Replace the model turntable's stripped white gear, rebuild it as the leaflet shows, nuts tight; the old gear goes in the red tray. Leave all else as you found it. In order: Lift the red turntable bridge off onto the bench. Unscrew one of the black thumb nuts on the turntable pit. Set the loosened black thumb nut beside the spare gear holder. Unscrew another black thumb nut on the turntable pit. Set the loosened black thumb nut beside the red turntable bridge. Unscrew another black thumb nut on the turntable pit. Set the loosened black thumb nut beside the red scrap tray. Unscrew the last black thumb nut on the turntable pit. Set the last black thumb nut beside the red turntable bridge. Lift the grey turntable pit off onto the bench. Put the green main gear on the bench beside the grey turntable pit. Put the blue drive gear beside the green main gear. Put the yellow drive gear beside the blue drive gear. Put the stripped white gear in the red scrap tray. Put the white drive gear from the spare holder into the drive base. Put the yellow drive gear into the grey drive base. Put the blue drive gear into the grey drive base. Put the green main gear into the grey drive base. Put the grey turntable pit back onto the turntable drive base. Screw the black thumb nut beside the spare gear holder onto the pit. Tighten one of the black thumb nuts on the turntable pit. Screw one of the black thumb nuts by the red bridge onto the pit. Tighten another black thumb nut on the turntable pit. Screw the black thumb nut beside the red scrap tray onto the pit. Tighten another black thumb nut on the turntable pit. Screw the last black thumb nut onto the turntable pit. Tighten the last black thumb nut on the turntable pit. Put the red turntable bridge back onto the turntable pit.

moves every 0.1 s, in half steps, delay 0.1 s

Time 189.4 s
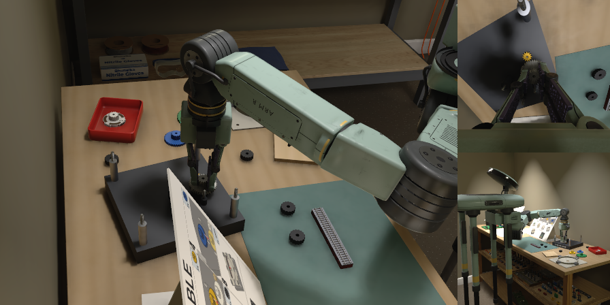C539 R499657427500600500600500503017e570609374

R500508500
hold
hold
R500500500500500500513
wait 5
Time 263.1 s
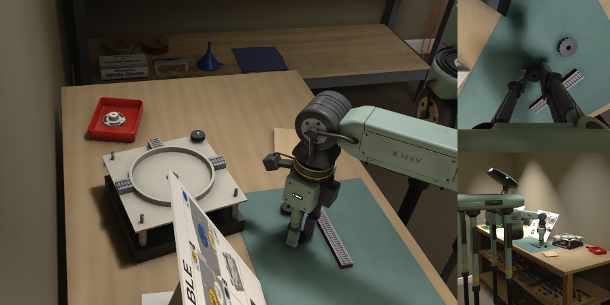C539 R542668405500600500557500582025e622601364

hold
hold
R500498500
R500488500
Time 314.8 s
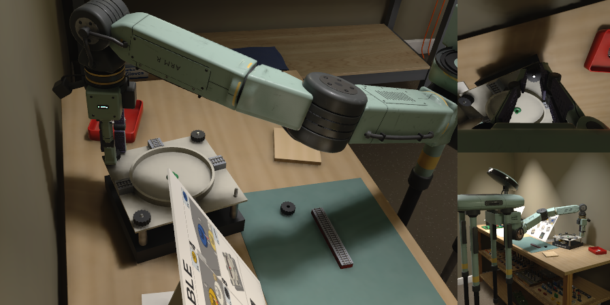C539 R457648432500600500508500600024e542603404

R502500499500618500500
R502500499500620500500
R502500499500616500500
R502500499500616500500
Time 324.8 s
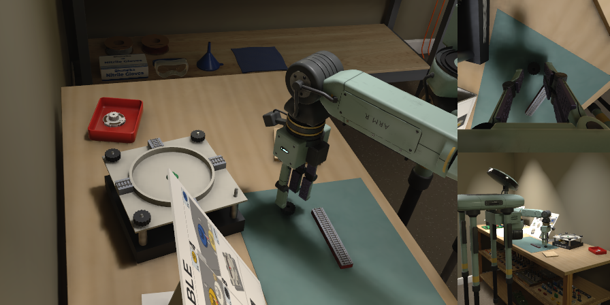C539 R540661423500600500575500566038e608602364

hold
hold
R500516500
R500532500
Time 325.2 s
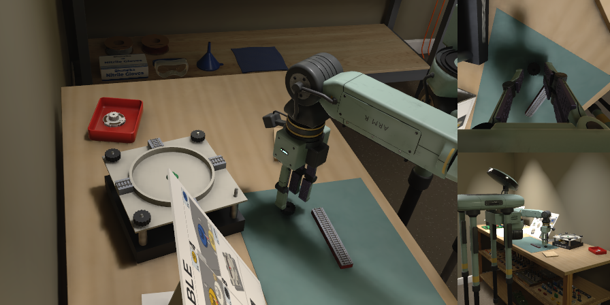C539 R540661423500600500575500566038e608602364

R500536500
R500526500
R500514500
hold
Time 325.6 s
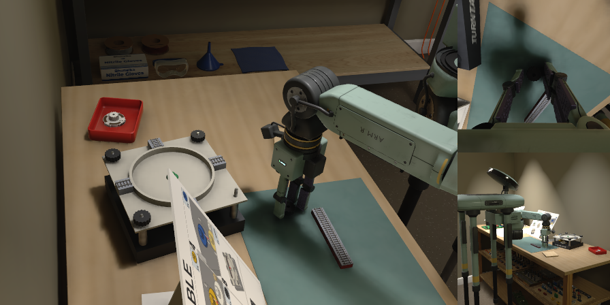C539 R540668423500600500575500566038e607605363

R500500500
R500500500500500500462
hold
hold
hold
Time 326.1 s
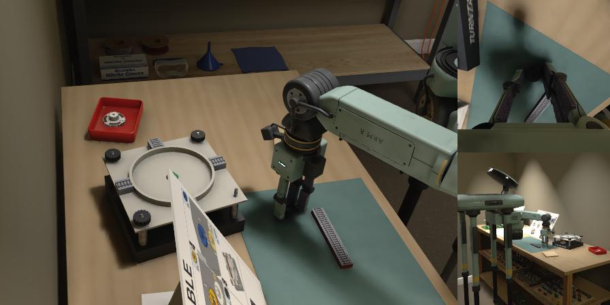C539 R540668423500600500575500566035e607605363

hold
hold
hold
hold
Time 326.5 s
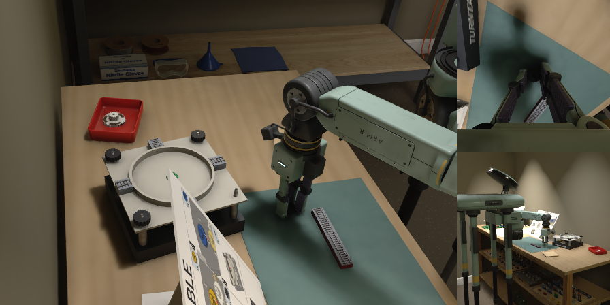C539 R540668423500600500575500566024e607605363

R500498500
R500488500
R500478500
R500474500
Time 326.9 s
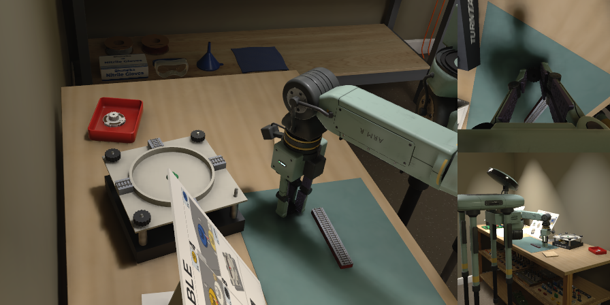C539 R540667423500600500575500566024e607605363

R499476498
R500484500
hold
hold
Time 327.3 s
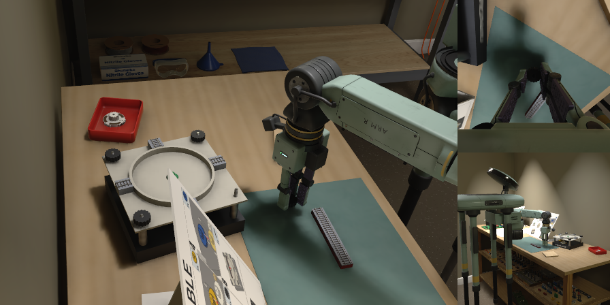C539 R540663423500600500575500566024e608603364

hold
R494484496500478500500
R487468494500452500500
R480458492500432500500e496478508
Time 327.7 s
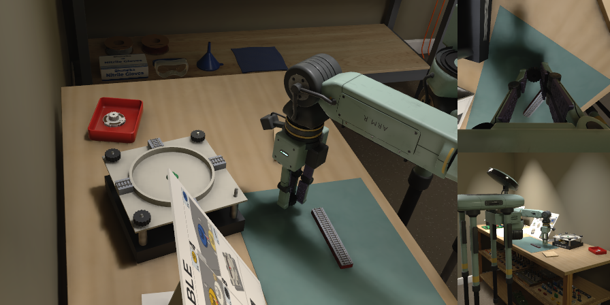C539 R539661422500600500569500573024e608602364

R479460492500424500500e493486504
R478462490500420500500e489488506
R478462490500420500500e487488506
R476462491500418500500e485490505
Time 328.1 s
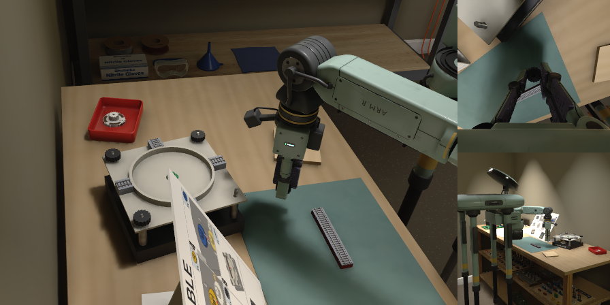C539 R535652421500600500521500598024e607597366

R478464490500420500500e485494505
R476464491498418501500e489480510
R475464489498418501500e484490508
R473464490500418500500e484482509
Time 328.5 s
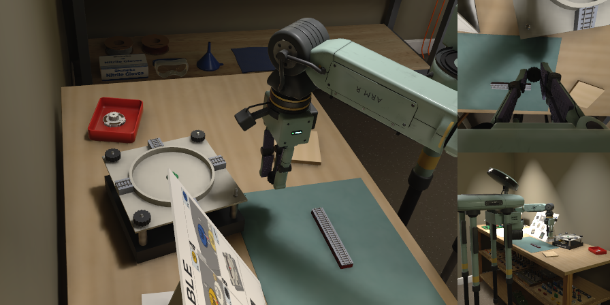C539 R530645419500600500465500594024e604595367

R473466490500418500500e484488508
R473468488500420500500e482486510
R471468488500420500500e485482511
R470470487500420500500e480490509
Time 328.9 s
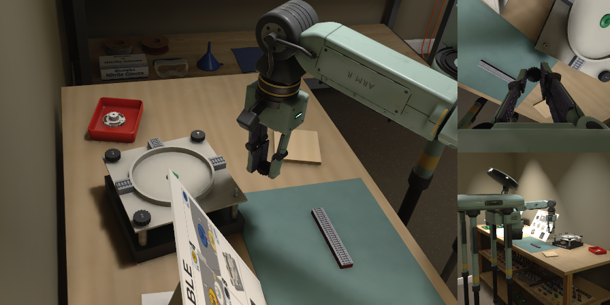C539 R524638416500600500419500559024e600592369

R468472487498418501500e478490509
R466474486500418500500e473500507
R466476486500418500500e479486513
R468480487500418500500e483486512
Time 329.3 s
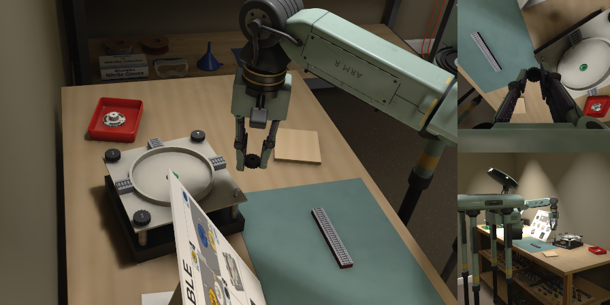C539 R518632413500600501400500506024e596590371

R473488490498422501500e482494508
R485506492498434501500e490502501
R492518496500450500500
R497514499500470500500
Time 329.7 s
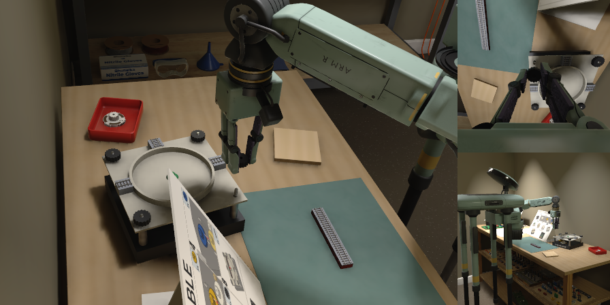C539 R513631411500600500410500456024e592589372

R501506502
hold
hold
hold
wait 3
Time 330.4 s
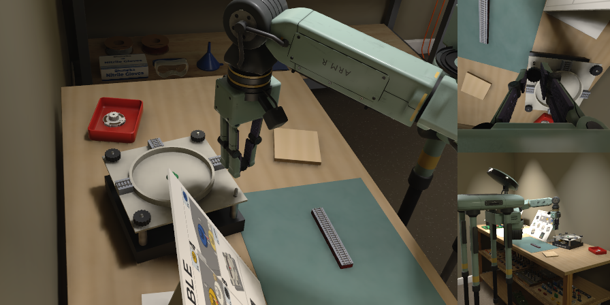C539 R513632411500600500414500448024e593588372

hold
R500522500
R500542500
R500550500
R499542498
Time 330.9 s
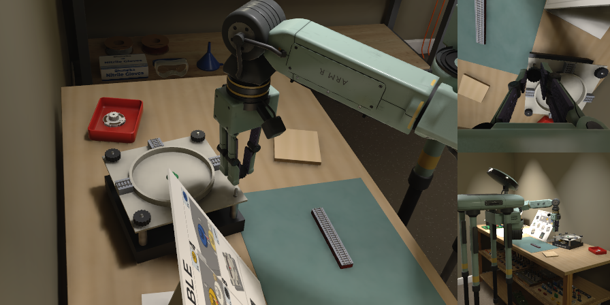C539 R513638411500600500414500449024e593590372

R500532500
R500522500
R500516500
R500516500
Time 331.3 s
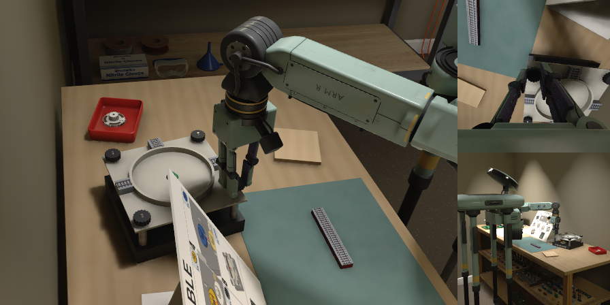C539 R513644411500600500414500448024e593592370

R500518500
R500518500500508500500
R500512500500546500500
R500506500500588500500
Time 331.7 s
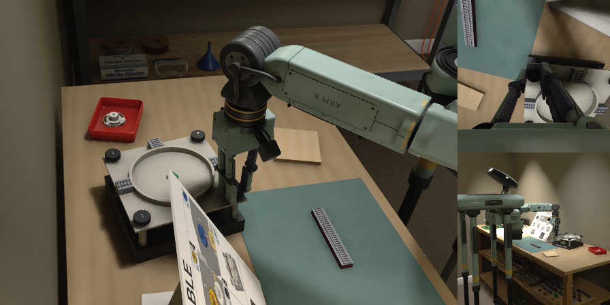C539 R513647411500600500412500453024e593594370

R500500500501610502500e489548485
R500500500501616502500
R499500498501616502500
R499500498501618502500e499514496
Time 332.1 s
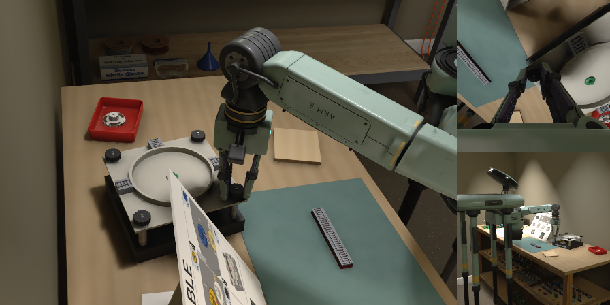C539 R513648411500600500404500528024e590602367

R499500498501618502500
R499500498500618500500e502498499
R499500498500618500500e502498499
R499500498501618502500e502500499
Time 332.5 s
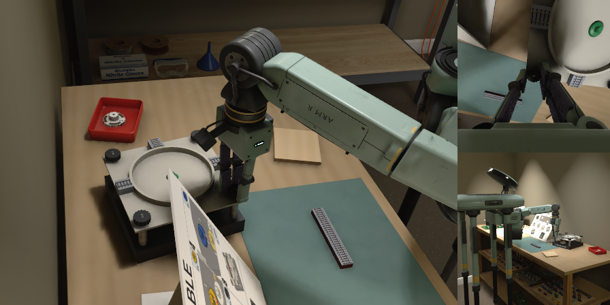C539 R513648411500600500455500589024e589605367

R499500498500620500500e503496501
R499500498500620500500
R499500498500618500500e502500499
R499500498500618500500e500500500
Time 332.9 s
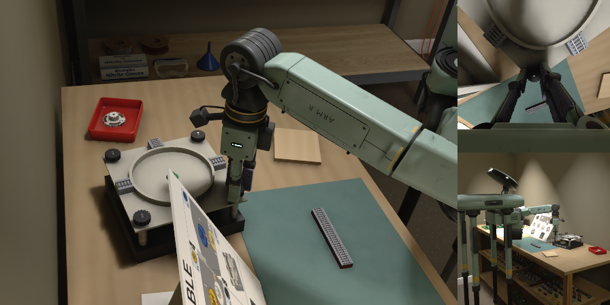C539 R513648411500600500537500593024e590605367

R500500500500616500500e503494501
R500500500500618500500e500500500
R500500500500616500500e499506498
R500500500500618500500e499494503
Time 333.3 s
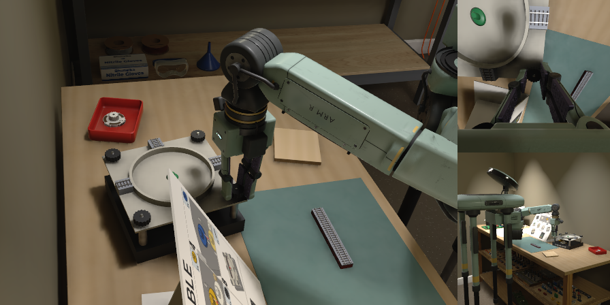C539 R513648411500600500593500535024e590604367

R500500500500616500500
R500500500500616500500e499494503
R500500500499620498500e496500501
R500500500500616500500e499494503
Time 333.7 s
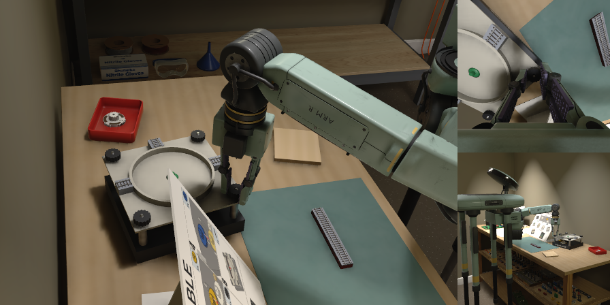C539 R513648411500600500589500455024e590605366

R500500500500616500500e498500501
R500500500500618500500
R500500500500618500500e498500501
R500500500498610501500
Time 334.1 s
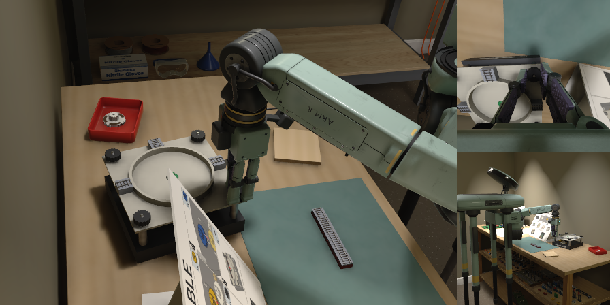C539 R513648411500600501528501404024e589606366

R500500500498570501500e502500499
R500500500500530500500
hold
hold
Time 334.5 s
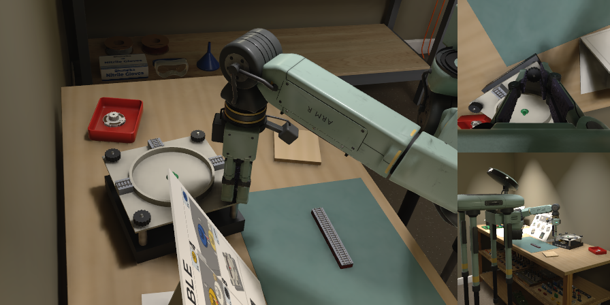C539 R513648411500600501486501401024e589606366

R500500500500490500510
R500500500500476500509
R500500500500442500500
R500500500500408500500
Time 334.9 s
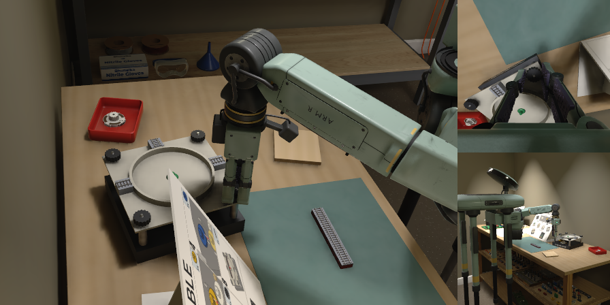C539 R513648411500600500498500400033e589605366

R499498498500390500500
R499500498500386500500e514454512
R499500498500386500500
R500500500500386500500e504486505
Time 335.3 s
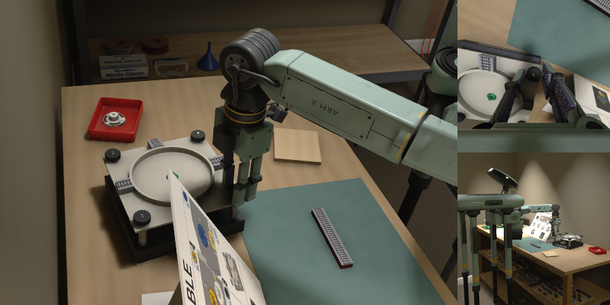C539 R513648411500600500568500426033e592598368

R500498500500386500500e500500500
R500500500500386500500e497510497
R500500500500388500500e500500500
R500500500500386500500e499506498
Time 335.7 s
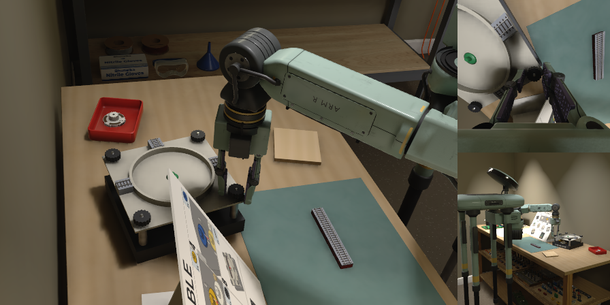C539 R513648411500600500600500497033e592596369

R499500498500386500500
R502500499500386500500e502500499
R502500499500386500500e502500499
R500500500500386500500e498514494
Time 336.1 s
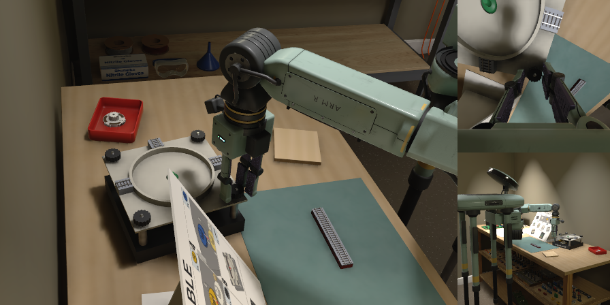C539 R513648411500600500572500570033e592595369

R500500500500386500500
R501500502500388500500e499506498
R502500499500384500500e503496501
R500502500500386500500e499504498
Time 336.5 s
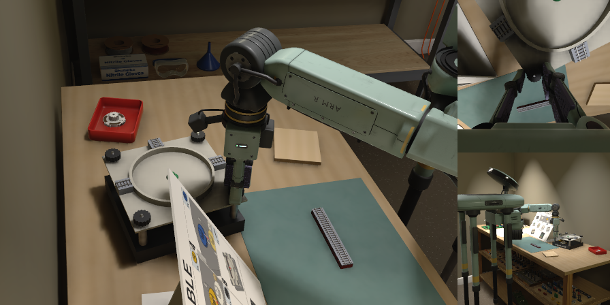C539 R513648411500600500500500600033e592596369

R500500500500386500500e501494502
R501500502500388500500e497504499
R500500500500386500500e500500500
R501500502500384500500e497504499
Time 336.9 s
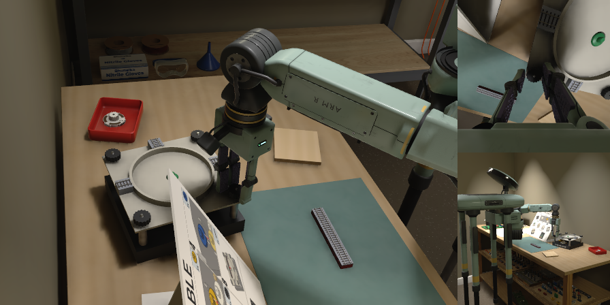C539 R513648411500600500427500569033e593596369

R500500500500388500500e500500500
R500500500500386500500e497506499
R500500500500388500500e498500501
R501498502500390500467
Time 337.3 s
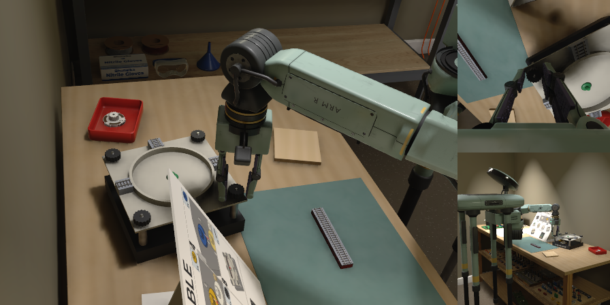C539 R513648411500600500400500495033e592596369

R500498500500422500500
R500500500500464500500
R500502500500526500500
R500500500500582500500e489540487
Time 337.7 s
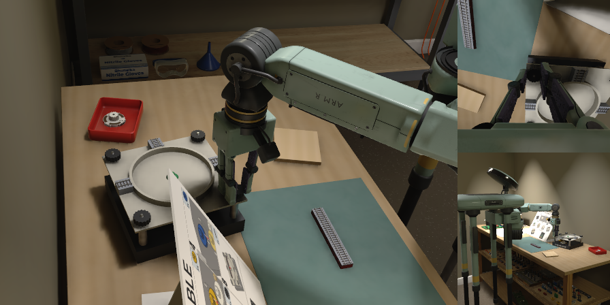C539 R513648411500600500412500453025e593593370

R500500500500614500500
R500500500502618499500
R500500500500616500500
R500500500500618500500
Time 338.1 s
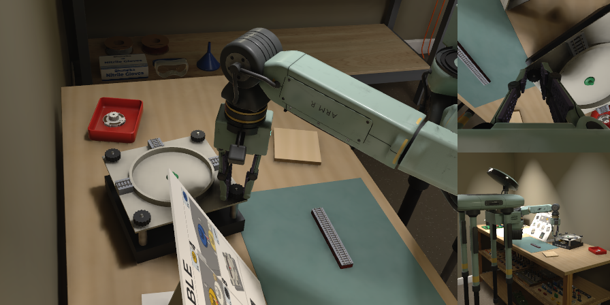C539 R513648411500600500404500528024e591601367

R500500500500618500500e496508499
R500500500500616500500
R500500500500618500500e503494501
R500500500500616500500e500500500
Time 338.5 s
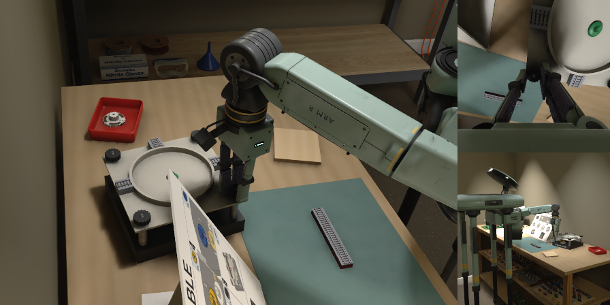C539 R513648411500600500456500590024e590605366

R500500500500618500500e501494502
R499500498500618500500e500500500
R499500498500620500500e499506498
R499500498500616500500e500498500
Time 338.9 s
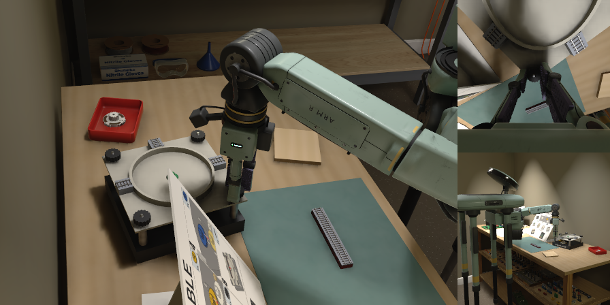C539 R513648411500600500535500593024e590604367

R500500500500620500500
R500500500500618500500e501494502
R500500500500618500500e502500499
R499500498500616500500e501494502
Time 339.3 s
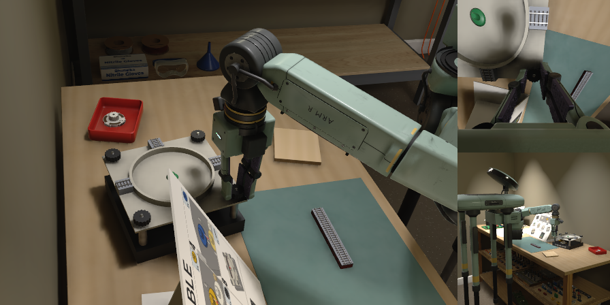C539 R513648411500600500593500536024e589605366

R499500498500618500500e500500500
R500500500500620500500e498502501
R500500500500620500500e501494502
R500500500500616500500
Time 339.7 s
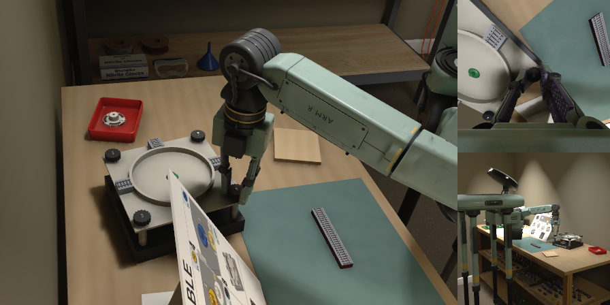C539 R513648411500600500590500455024e589605366

R500500500500618500500e501494502
R500500500500616500500e500500500
R500500500500618500500
R500500500500610500500
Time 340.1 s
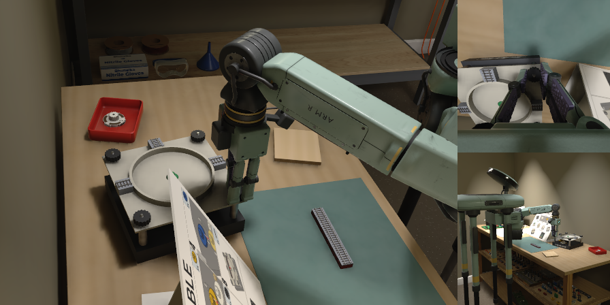C539 R513648411500600500528500404024e589604367

R500500500500574500500
hold
hold
hold
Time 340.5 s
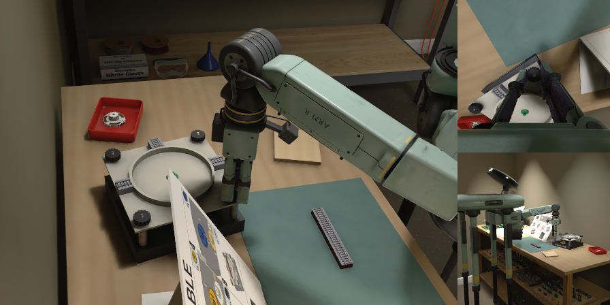C539 R513648411500600500486500401024e588609366

R500500500500490500510
R500500500500474500509
R500500500500440500500
R499498498500408500500
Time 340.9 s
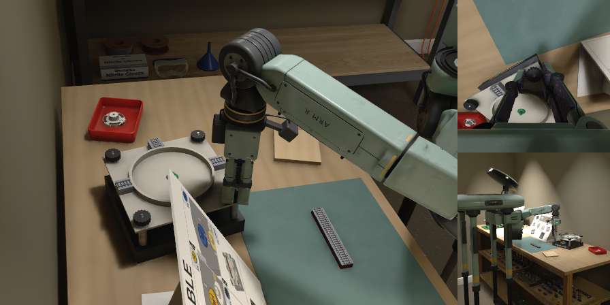C539 R513648411500600500498500400033e588608366

R499500498500390500500
R500500500500388500500e514456510
R500500500500386500500
R500498500500386500500
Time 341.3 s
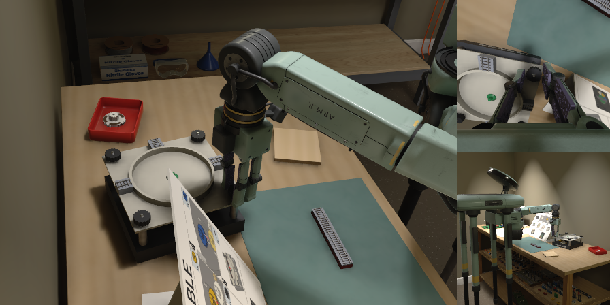C539 R513648411501600500568500427033e590602367

R500500500500388500500e508480506
R499500498500386500500e503490503
R500500500501388502500e505490503
R500500500500386500500e502500499
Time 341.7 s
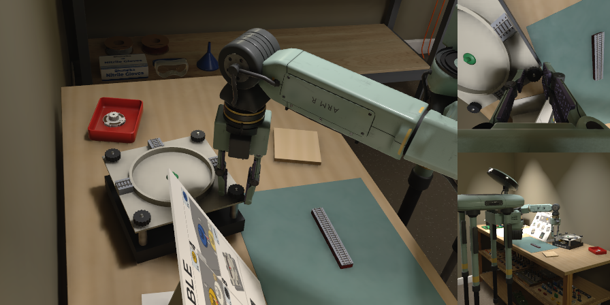C539 R513648411501600500600499497033e592596369

R502500499500386500500e502500499
R499500498500386500500e499508496
R502500499500386500500e502498499
R503500501500388500500e499506498
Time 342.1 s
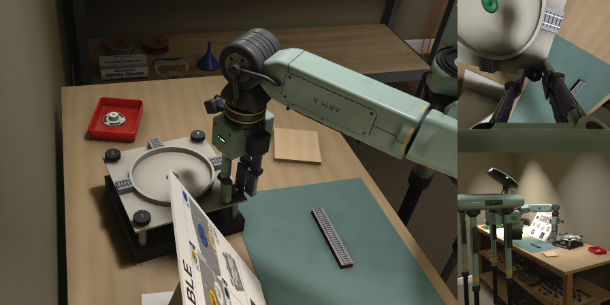C539 R513648411500600500571500570033e592596369

R500500500500386500500e500502500
R500500500500388500500e497506499
R500500500500386500500
R501500502500384500500e500500500
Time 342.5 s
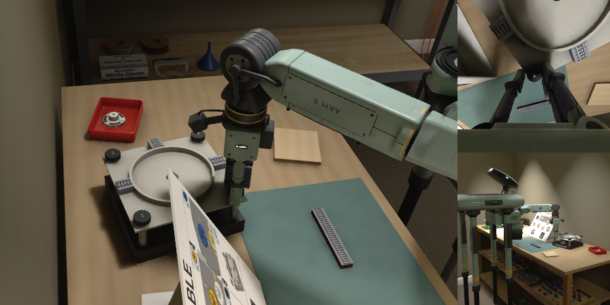C539 R513648411500600500499500600033e592596369

R500500500500388500500e501498502
R500502500500388500500e497510497
R500498500499386498500e499494503
R501498502500386500500e497508497
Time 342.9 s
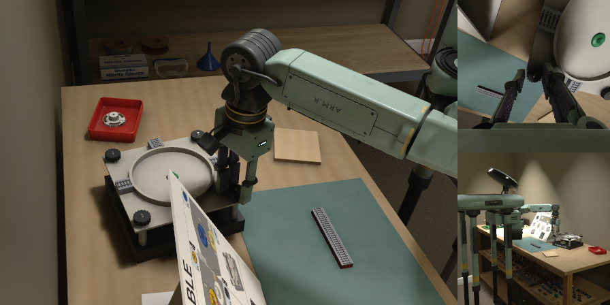C539 R513648411500600500427500569033e593596369

R500500500500388500500
R500502500500388500500e500500500
R500500500500388500500e499496503
R501500502500392500467
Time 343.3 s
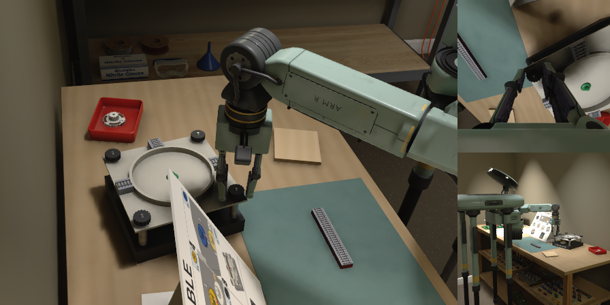C539 R513648411500600500400500495033e593595369

R500500500500422500500
R500500500500462500500
R500500500500526500500e496518493
R500500500500582500500
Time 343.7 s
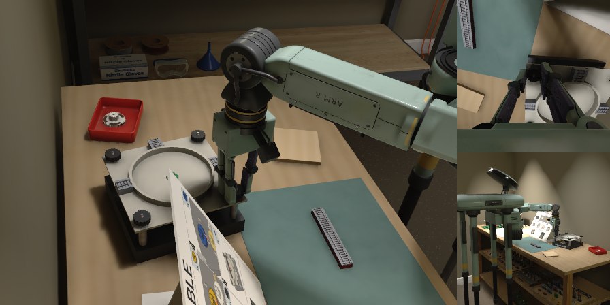C539 R513648411500600500412500453025e593592370

R500500500502614499500
R500500500500620500500
R500500500500620500500
R500500500500616500500
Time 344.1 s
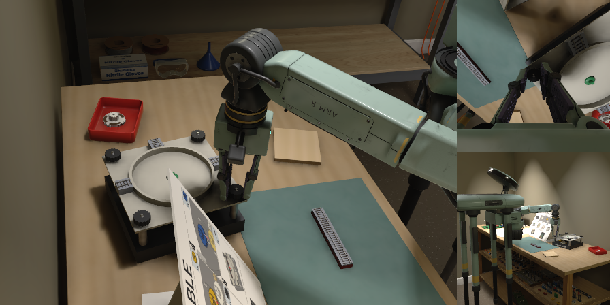C539 R513648411500600500404500527024e591600368

R500500500500618500500e496518495
R499500498500620500500
R499500498500618500500e500500500
R499500498500616500500e503494501
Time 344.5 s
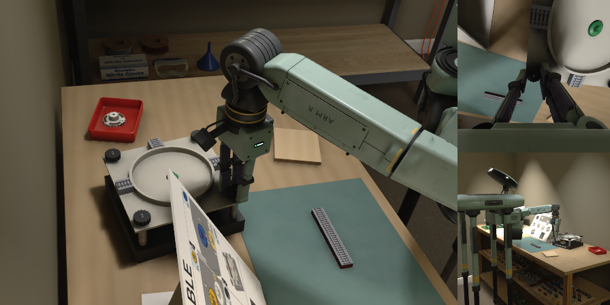C539 R513648411500600500456500590024e589605366

R499500498500618500500e502500499
R499500498500618500500e502500499
R499498498500616500500
R499498498500618500500e503492501
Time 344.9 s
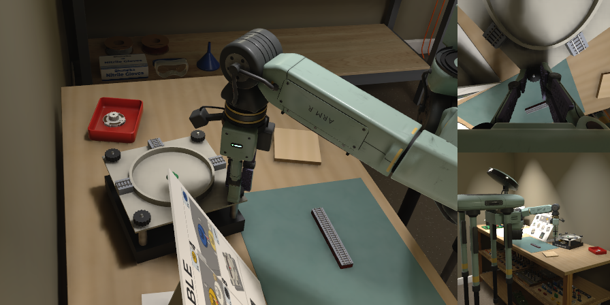C539 R513648411500600500536500593024e589605366

R499498498500618500500e501494502
R500498500500618500500e501492502
R500498500500618500500e498500501
R500498500500620500500e498502501
